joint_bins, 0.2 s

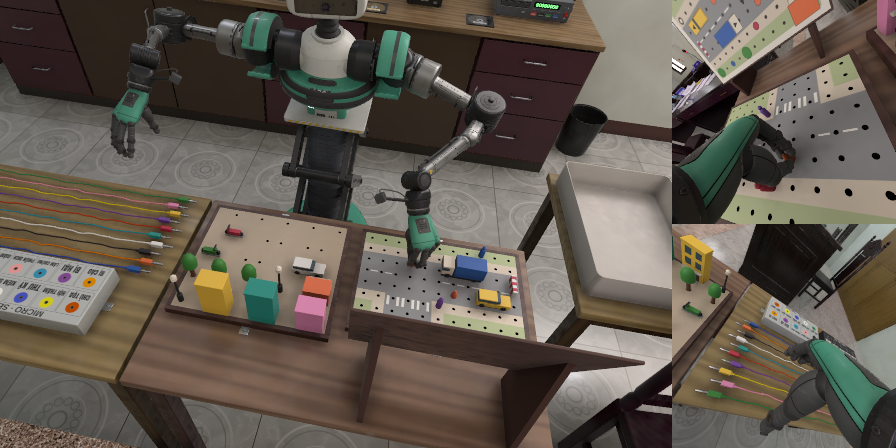R joints 85 97 -64 119 77 -68 35, 459 -423 1024, 1 0 -100, 98 -17 1, 96, tips 15 -12 123, 21 106 124, 4 106 125, -13 107 122, -28 104 102. L joints 72 73 -77 108 42 -65 73, 540 362 846, 2 1 -100, -89 -45 -2, 3, tips 15 -38 123, 25 -52 126, 6 -58 126, -10 -43 56, -22 -42 51. Torso joints 226. Base. Camera 1331 264 1790, -67 -10 -73, -21 98 5

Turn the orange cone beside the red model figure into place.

128 128 128 128 128 128 128 255 128 128 128 128 128 128 128 128 128 128 128 128 128 128 128 128 128 128 128 128 128 128 0 128 128 128 128 128 128 128 128 128 128 128 128 128 128 128 128 128 128 128
